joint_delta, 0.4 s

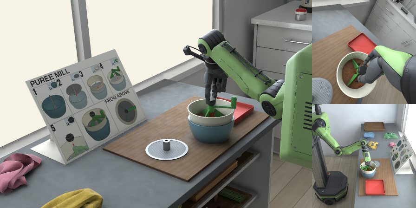R joints 43 27 76 -109 63, 585 -416 153, -1 24 -97, 19 -95 -24, 26, tips 15 18 124, 15 76 126, 6 43 74, -10 40 66. Torso joints 689. Base. Camera -189 808 764, 59 -70 -40, -78 -62 -5

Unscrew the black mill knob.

R436507596499778501t500500500m500500500r500500500 B500500500
